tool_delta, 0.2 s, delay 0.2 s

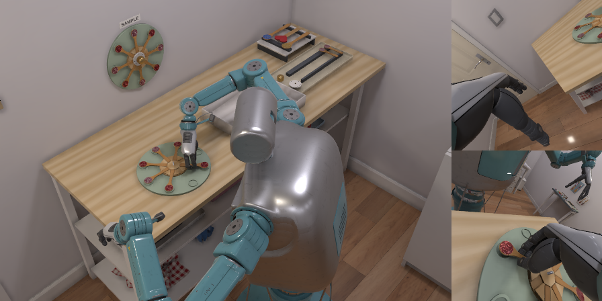R -148 1294 1304, 7 100 -2, -17 -1 -98, 6, tips 15 36 124, 24 55 126, 6 58 125. L -320 1148 815, 0 100 0, 83 0 -56, 96, tips 15 12 123, 21 -106 124, 4 -106 125. Base. Camera 2120, -1 68 73, 100 2 0

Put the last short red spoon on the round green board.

R500500501500500500504t500498500i500502500m500502500
